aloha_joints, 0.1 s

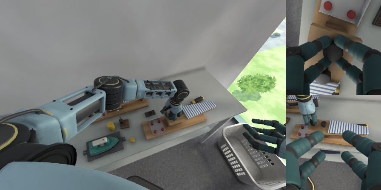R joints 35 103 -59 129 146 -18 18, 433 -252 1155, 55 65 -53, 76 -65 0, 26, tips 19 -21 131, 19 21 131, -19 21 131, -19 -21 131. L joints 65 7 -90 57 71 -74 -68, 512 18 931, -1 -1 -100, 52 86 -1, 3, tips 20 9 130, 19 -11 131, -19 -11 131, -19 10 131. Torso joints 875. Base. Head 23 52. Camera 123 27 1569, 57 24 -79, 39 -92 0
[1.130, 0.115, -1.579, 0.999, 1.236, -1.286, -1.180, 0.03, 0.020, 0.009, 0.130, 0.019, -0.011, 0.131, -0.019, -0.011, 0.131, -0.019, 0.010, 0.131, 0.608, 1.805, -1.030, 2.260, 2.547, -0.313, 0.319, 0.23, 0.019, -0.021, 0.131, 0.019, 0.021, 0.131, -0.019, 0.021, 0.131, -0.019, -0.021, 0.131, 0.875, 0.000, 0.000, 0.000, 0.401, 0.902]

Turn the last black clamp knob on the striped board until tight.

[1.147, 0.115, -1.612, 1.008, 1.254, -1.275, -1.745, 0.00, 0.019, 0.003, 0.128, 0.019, 0.002, 0.125, -0.019, 0.002, 0.125, -0.019, -0.002, 0.125, 0.607, 1.805, -1.029, 2.260, 2.545, -0.311, 0.320, 0.23, 0.019, -0.021, 0.131, 0.019, 0.022, 0.131, -0.019, 0.021, 0.131, -0.019, -0.021, 0.131, 0.876, 0.000, 0.000, 0.000, 0.401, 0.902]
